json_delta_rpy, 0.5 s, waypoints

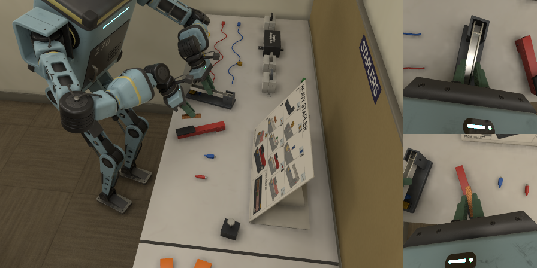R 519 -109 115, 51 23 -83, 56 -82 12, 12. L 499 108 54, 46 1 -89, 8 -100 3, 19. Base. Camera 1010 -1040 1087, -30 63 -72, 90 44 0

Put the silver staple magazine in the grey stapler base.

{"right": {"position": {"x": 0.1, "y": 0.1, "z": -0.6}, "rotation": {"roll": 0.1, "pitch": 0.1, "yaw": 0.1}, "grip": 0.07}, "left": {"position": {"x": 0.0, "y": -0.8, "z": -1.5}, "rotation": {"roll": 1.9, "pitch": 0.0, "yaw": 0.0}, "grip": 0.09}, "base": {"forward": 0.1, "left": -0.1, "turn_left": 0.0}}
